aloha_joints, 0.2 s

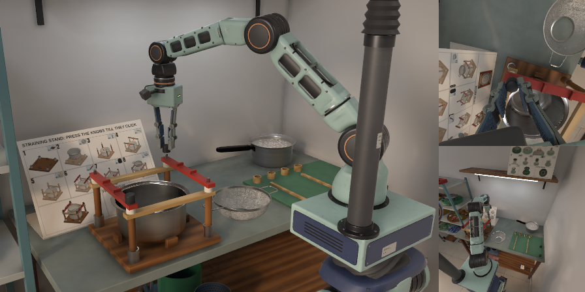R joints -28 42 -8 66 6 72 78, 589 238 1094, 0 0 -100, -85 -52 0, 24. Torso joints 425. Base. Camera -652 916 1551, 77 -55 -32, -58 -82 1
[-0.482, 0.725, -0.143, 1.157, 0.099, 1.264, 1.365, 0.17, 0.425, 0.000, 0.000, 0.000]

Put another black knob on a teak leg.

[-0.477, 0.724, -0.140, 1.174, 0.106, 1.244, 1.359, 0.01, 0.425, 0.000, 0.000, 0.000]
